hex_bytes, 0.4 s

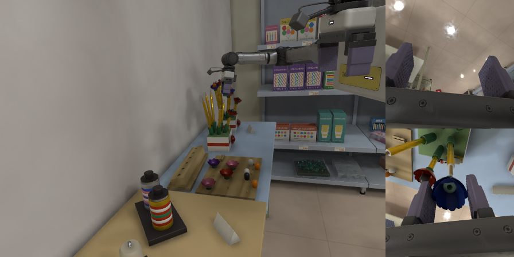R 160 226 1337, -21 96 -18, -7 17 98, 45. L 298 59 508, 0 100 0, -1 0 100, 94. Base. Camera 525, -3 30 95, 100 9 0

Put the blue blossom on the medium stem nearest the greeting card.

80782D840800800800886800800800800800800000800800800
